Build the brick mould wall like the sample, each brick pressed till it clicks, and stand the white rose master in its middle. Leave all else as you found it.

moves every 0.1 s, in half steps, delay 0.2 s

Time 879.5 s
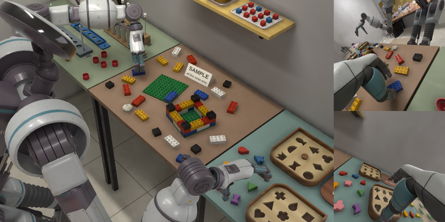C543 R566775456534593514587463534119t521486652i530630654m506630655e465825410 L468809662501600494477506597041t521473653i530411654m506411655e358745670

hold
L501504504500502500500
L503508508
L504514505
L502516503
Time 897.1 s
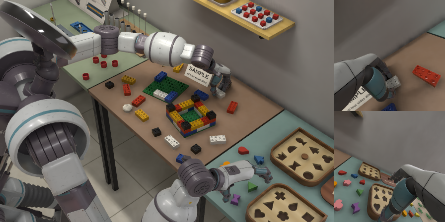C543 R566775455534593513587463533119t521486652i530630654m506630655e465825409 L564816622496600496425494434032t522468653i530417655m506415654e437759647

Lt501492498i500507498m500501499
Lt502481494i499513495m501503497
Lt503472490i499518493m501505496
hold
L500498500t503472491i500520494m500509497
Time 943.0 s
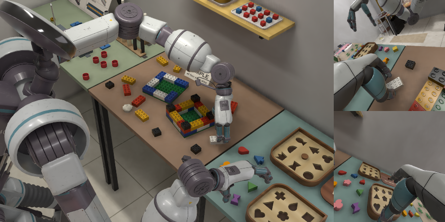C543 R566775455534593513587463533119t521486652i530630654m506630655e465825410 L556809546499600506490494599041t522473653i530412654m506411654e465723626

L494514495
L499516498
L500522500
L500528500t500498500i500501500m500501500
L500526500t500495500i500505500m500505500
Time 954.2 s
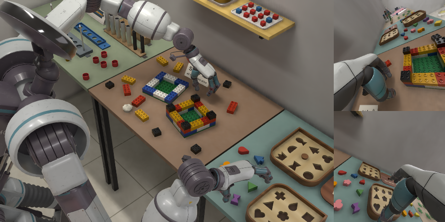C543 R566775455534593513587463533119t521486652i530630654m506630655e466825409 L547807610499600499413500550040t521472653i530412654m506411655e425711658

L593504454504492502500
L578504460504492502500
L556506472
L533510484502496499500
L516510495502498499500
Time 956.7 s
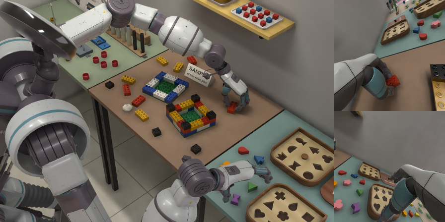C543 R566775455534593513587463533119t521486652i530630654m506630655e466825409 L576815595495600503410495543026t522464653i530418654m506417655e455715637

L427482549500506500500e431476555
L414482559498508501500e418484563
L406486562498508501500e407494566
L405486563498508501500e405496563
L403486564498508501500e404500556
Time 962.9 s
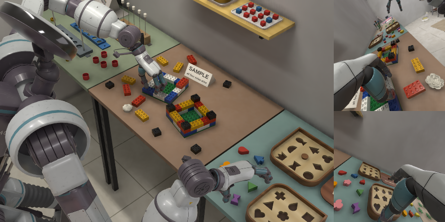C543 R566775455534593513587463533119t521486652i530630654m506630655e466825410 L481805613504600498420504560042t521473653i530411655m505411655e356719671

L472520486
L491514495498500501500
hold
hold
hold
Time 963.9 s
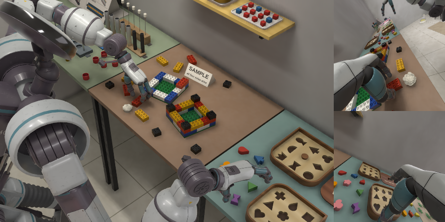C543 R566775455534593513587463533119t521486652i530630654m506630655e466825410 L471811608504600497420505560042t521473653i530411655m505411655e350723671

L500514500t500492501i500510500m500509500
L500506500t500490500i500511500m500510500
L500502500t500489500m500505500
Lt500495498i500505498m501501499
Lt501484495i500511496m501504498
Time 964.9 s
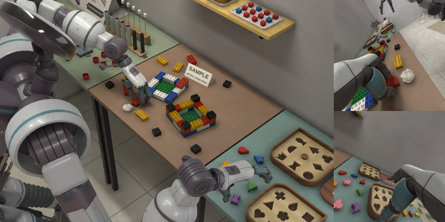C543 R566775455534593513587463533119t521486652i530630654m506630655e466825410 L471816608504600497421505561026t521466653i530421655m506419654e352724671

L507460512500498500500
L515450529
L529460558500496500500
L541478582500492500500
L542492584499492498500e514494502
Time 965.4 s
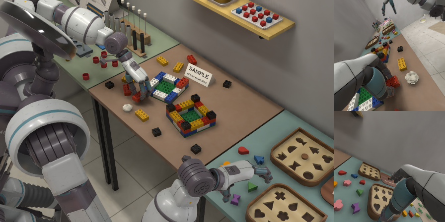C543 R566775455534593513587463533119t521486652i530630654m506630655e466825410 L472808611505600497420505560026t521466653i530421655m506419654e349723671

L534502570500494500500
L523508546500496500500
L511512524
L505508509
L501504502
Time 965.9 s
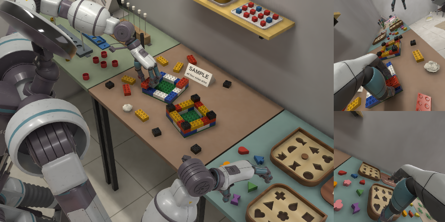C543 R566775455534593513587463533119t521486652i530630654m506630655e465825410 L481806629505600496417506556026t521466653i530421655m506419654e352722671

hold
hold
L500504500501500502500
L500508500
L500508500
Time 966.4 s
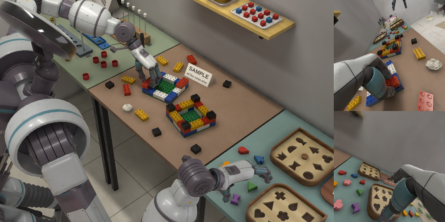C543 R566775455534593513587463533119t521486652i530630654m506630655e465825410 L482808630505600497417506555026t521466653i530421655m506419654e353722671

L500504500
L500502500
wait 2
L498502501
L499502498
L500502497
L502502499
L502504503t505471490m500509497
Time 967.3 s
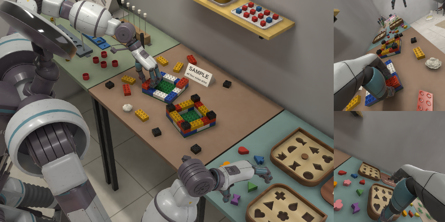C543 R566775455534593513587463533119t521486652i530630654m506630655e465825410 L482809630504600497417505555026t521466653i530421655m506419654e354722671

L501512502
L500522500
L498534501
L498542501t503471491m501509497
L498542501
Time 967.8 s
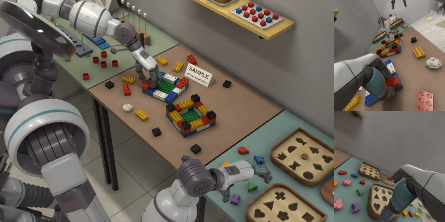C543 R566775455534593513587463533119t521486652i530630654m506630655e465825410 L482810630505600497417506555026t521467653i530421654m505420654e354723671

hold
hold
L498522501t502485497i500509498m500504499e508496501
L498506501t500499500i500500501m499500500e506490501
L498502501t500501500i500499500m500500499e500494500
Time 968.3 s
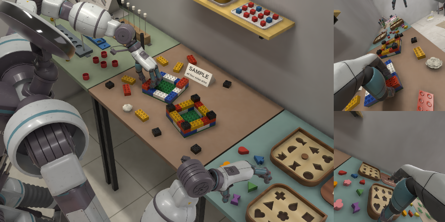C543 R565775454534593513587463533119t521486652i530630654m506630655e465825410 L482810630506600496417507555026t521467653i529422654m506420653e354723671

L498502501t500501500m500499500
L498498501
L500490500501500502500t500501500i500499500m500499500
L502476496502502506500t500502500i500498500m500498500
L502466493505502509500t501498500i500499500m501500501
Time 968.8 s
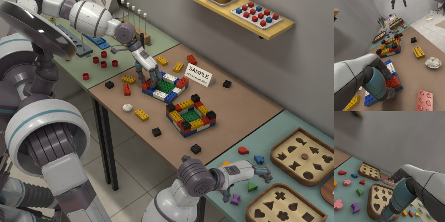C543 R566775455534593513587463533119t521486652i530630654m506630655e466825410 L482809630504600497417505555031t521470653i529419654m505418654e354722671

L504472495506502508500t501498500m500504501
L503484498m500509501
Lt501495499i500503499m500501499
Lt501484497i500510498m500502498
Lt500497500i500502500m500503500
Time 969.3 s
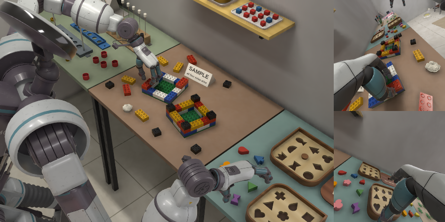C543 R566775455534593513587463533119t521486652i530630654m506630655e466825410 L482804630499600500418499557027t521468653i530418654m505423655e356720671

L500500500t499498501i500502501m500503501
Lt499501502i500501502m500503501
L500504500t500498501i500503501m500503500
L500510500t500495500i500505500
L500518500500500503500t501491498i500507498m500504499
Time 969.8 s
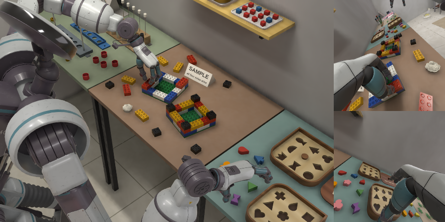C543 R566775455534593513587463533119t521486652i530630654m506630655e466825410 L482804630499600500418499557015t521461654i529425655m506426655e356720671

L500526500t502482494i500512495m501506497
L500530500500500500500t500498500i500501500m500501500
L500540500t500501501i500496502m500499501
L498542501496500495500e500510500
L495544504490500487500t500502501i501492502m500498500e480518497
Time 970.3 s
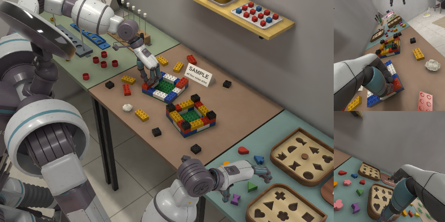C543 R565775454534593513587463533119t521486652i530630654m506630655e465825410 L482806630499600501417499556004t521455652i529433653m506429654e357720672

L495544504490500487500i501491502m500499500
L498544504492502493500i501496501
L501544502t500504502i500501500
Lt500505503
L502544499497500500500
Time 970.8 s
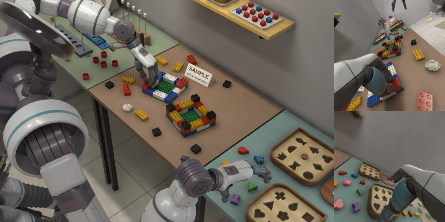C543 R565775454534593513587463533119t521486652i530630654m506630655e465825410 L481806630505600496418507556007t522453652i530425655m506427655e353722671

L503534500t500506503
L504518502i500501500
L504504502t500508502
L503490500
L500482503500500500500
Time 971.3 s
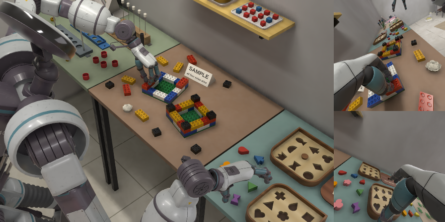C543 R566775455534593513587463533119t521486652i530630654m506630655e466825410 L482805630505600496418506556008t523455654i530428655m506427655e353722671

L499478506500496500500t499500500i500501500m500501500
L504482515500490500500t499500499i500498500m500498500
L509490525500482500500t500502499i500494500m500494500
L513500540500474500500t500506499i500490500m500491500
L515506552500468503500t500509499i500489500m500489500e498494501
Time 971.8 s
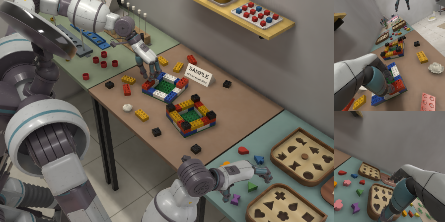C543 R566775455534593513587463533119t521486652i530630654m506630655e466825410 L483801634505600496414506550014t521460654i530426655m506425655e351721671

L517508558500464503500t500511500i500489500m500489500e501492502
L518508559501462502500t500508500e502492499
L518510559501460502500
L518508559501460502500
L519510561501460502500
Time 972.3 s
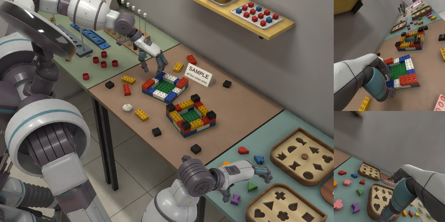C543 R566775455534593513587463533119t521486652i530630654m506630655e465825410 L488803649503600497402504519040t521472653i530412655m506412655e351720671

L519510561501460502500
L517510562501460502500
L517508562503460500500
L518508559504460502500e524494505
L519508561502460503500e531490504
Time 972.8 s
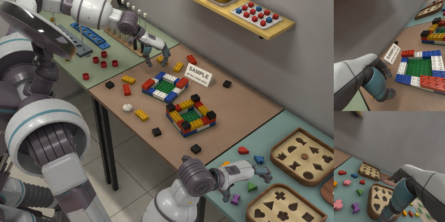C543 R566775455534593513587463533119t521486652i530630654m506630655e465825410 L493805665503600498402502482040t521472653i530412655m506411655e355720671

L519510561502462503500
L518510559501462502500
L516508553501464502500
L513506543501470502500
L510508530503480500500
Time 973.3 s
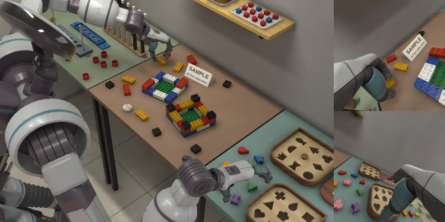C543 R566775455534593513587463533119t521486652i530630654m506630655e465825410 L497808681501600499414500450040t521472653i530412655m506411655e363719672

L505512519503488500500
L502512509501494502500
hold
hold
L500500500
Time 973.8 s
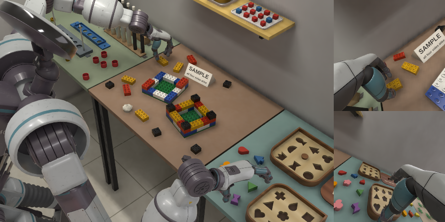C543 R566775455534593513587463533119t521486652i530630654m506630655e465825410 L499810685500600500420500440040t521472653i530412655m506411655e366720672

L501510502
L503520500500502500500e506498501
L503526500
L500526500t500496500i500503500m500502500
L498522501t500493500i500506500m500506500
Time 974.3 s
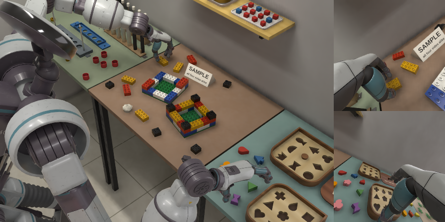C543 R566775455534593513587463533119t521486652i530630654m506630655e466825410 L499813685500600500419500441040t521472653i530412655m506411655e368720672

L500514500t500490500i500509500m500509500
L500506500t500489500i500511500m500511500
Lt500500499i500502500m500501500
Lt501490497i499507498m500502498
Lt502478493i499512495m500505497
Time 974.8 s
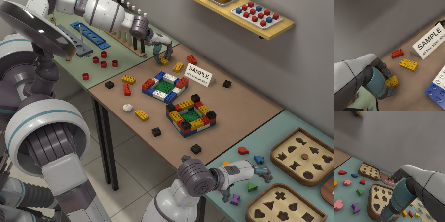C543 R566775455534593513587463533119t521486652i530630654m506630655e466825410 L499816685500600500419500441028t521467654i530419656m506418656e368721672

Lt503470490i499518493m501508496
L500502500t503472491i500517494
L500500500t503472491i500518494m501509497
L502488496
L503476488500498500500
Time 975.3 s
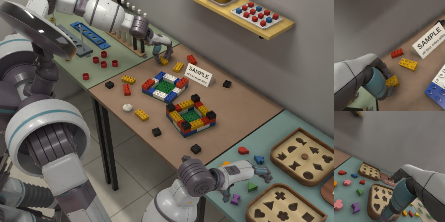C543 R566775455534593513587463533119t521486652i530630654m506630655e466825410 L499816685500600500419500441026t521465653i530419654m506418654e368721672

L512464463500492500500
L524460436500484500500e527482499
L535466410502480499500e544480499
L539474397502476499500e563482497
L538484392500474500500e578486493
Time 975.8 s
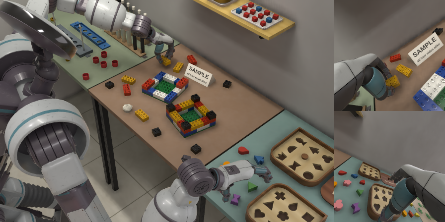C543 R566775455534593513587463533119t521486652i530630654m506630655e466825410 L503809676501600500424501435026t521465653i530419654m506418654e370719672

L540484394500474500500e587484491
L537492401500478500500
L531500413500480500500
L522512443500486500500
L511518471
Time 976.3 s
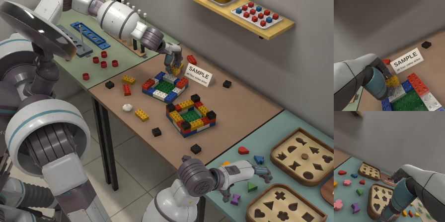C543 R566775455534593513587463533119t521486652i530630654m506630655e466825410 L513805647502600501442502419026t521465653i530419654m506418654e394716670

L501516492500498503500
L499506498
hold
hold
hold
L504504499t504472491
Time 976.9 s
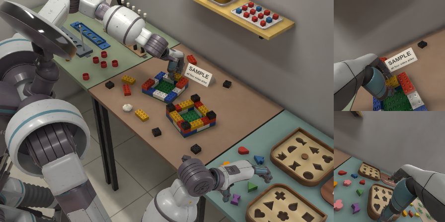C543 R566775455534593513587463533119t521486652i530630654m506630655e466825410 L514808643501600501444501417026t521465653i530419654m506418654e398717669

L506506495e510498497
L504506495e504494499
L500506497
L500506500
L502504503
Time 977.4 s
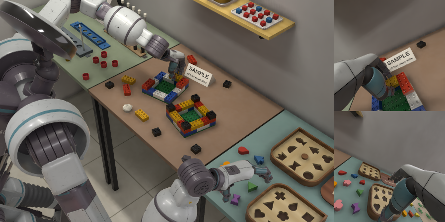C543 R566775455534593513587463533119t521486652i530630654m506630655e465825410 L515809642501600501444501417026t521465653i530419654m506418654e400717668

L502512503
L500520500
L498532501
L498542501
L498538501
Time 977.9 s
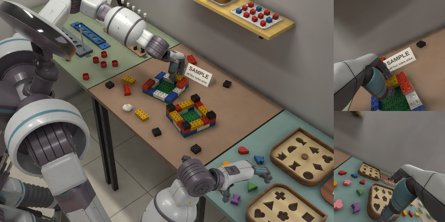C543 R566775455534593513587463533119t521486652i530630654m506630655e465825410 L515810642502600501444502417026t521465653i530419654m506418654e400718668

L498538501
hold
hold
L500522503t502486497i500509498m500505499
L498508501t501500500i500501500m500501500e500496500
L498504501t500501500i500499500m500499500e500494500
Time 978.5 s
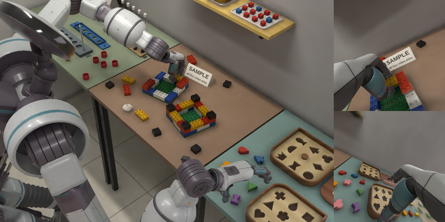C543 R565775454534593513587463533119t521486652i530630654m506630655e465825410 L515810642502600501444502417025t521464653i530419654m506418654e400718668

Re500498497 L500504500e498496501
L500500500t500500499i500499500m500499500
L500494500i500499500m500499500
L497492500t500504500i500495500m500495500
L501478502500502500500t500506501i500494500m500494500
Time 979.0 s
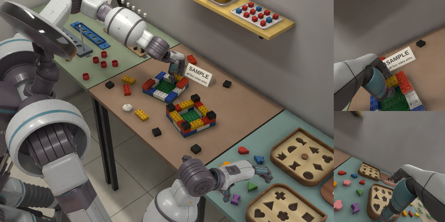C543 R566775455534593513587463533119t521486652i530630654m506630655e466825409 L515810642501600501444501417030t521467653i530417655m506416654e400717668

L505460509500504500500m500496500
L511448521498510501500i500498500m500499500e482478503
L525454549498520501500t501501500e477478503
L536472576497532502500e475486504
L542490591497538502500e482498503
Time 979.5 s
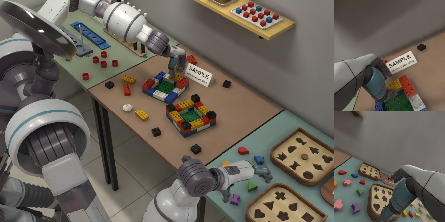C543 R566775455534593513587463533119t521486652i530630654m506630655e465825409 L517801645501600500440501420042t521473653i530411655m506411654e397713669

L546498599498540501500e494506502
L544502597498540501500e504508499
L546502596498538501500e516510498
L546510593498538501500e529518495
L543520588498536501500e535524493
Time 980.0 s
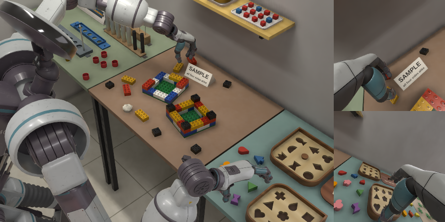C543 R566775455534593513587463533119t521486652i530630654m506630655e465825409 L528799669497600498416496446042t521473653i530411655m506411654e397713669

L534536570500528500500e535532493
L521548544500518500500e531534494
L509546521e518528497
L503530508502502499500e509514498
L500514500
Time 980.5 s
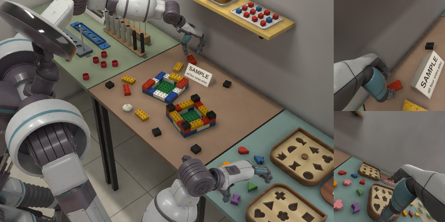C543 R566775455534593513587463533119t521486652i530630654m506630655e466825409 L537806686494600498406494467042t521473653i530411655m506411654e404720667

hold
hold
L500502500
hold
hold
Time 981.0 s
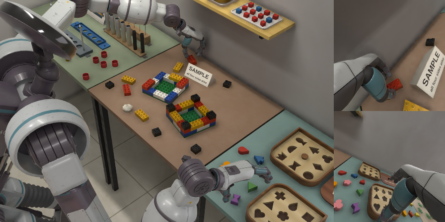C543 R566775455534593513587463533119t521486652i530630654m506630655e466825409 L537810687495600499405494468042t521473653i530411655m506411654e405721667

L498510501500502500500
L497520500
L498526501
L500526500t500498500i500502500m500501500
L500520500t500495500i500505500m500505500
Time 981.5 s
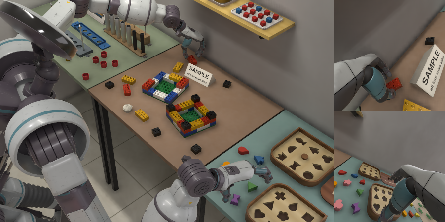C543 R566775455534593513587463533119t521486652i530630654m506630655e466825409 L537813687494600499405494469042t521473653i530411655m506411654e406723667

L500514500t500492500i500508500m500508500
Lt500490500i500510500m500510500
L500504500t500490500i500510500m500510500
Lt501492498i499505498m500501499
Lt502481494i499510496m500503497
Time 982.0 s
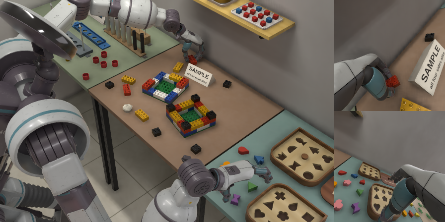C543 R566775455534593513587463533119t521486652i530630654m506630655e466825409 L537817687495600499405494469028t521467654i530418655m506418655e406725667

Lt503472490i499515494m500505496
Lt502474491m500507497
L500498500t502474491i500519494m500510497
L500490500
L500474500
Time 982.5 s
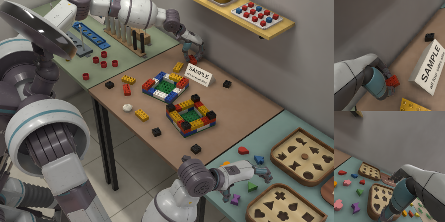C543 R566775455534593513587463533119t521486652i530630654m506630655e465825409 L537817687495600499405494469026t522464653i529418654m506418654e406725667

L500448500e488474501
L495428496500498500500e482466503
L477424477500488500500e465452507
L455438454500478500500
L436462436498468501500
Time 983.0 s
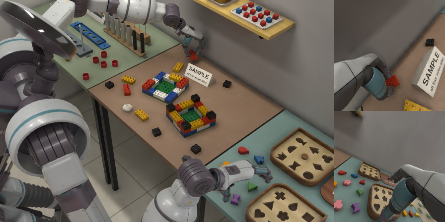C543 R566775455534593513587463533119t521486652i530630654m506630655e465825409 L536805686495600499406495468026t521464653i530418654m506418654e402718668

L427488428498462501500
L424504424498460501500e446490509
L424508424498460501500e456492506
L426510423498460501500e465496504
L426516423498462501500e472502504
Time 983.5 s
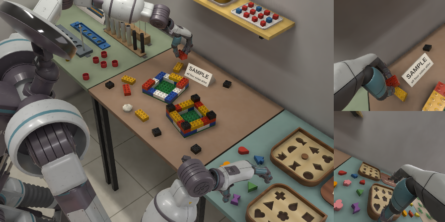C543 R566775455534593513587463533119t521486652i530630654m506630655e465825409 L518798669496600497420495440026t521464653i530418654m506418654e386712671

L438528436500468503500e487506503
L453540453500476503500e501514502
L472544474498486504500e506514501
L490532490
L498518497
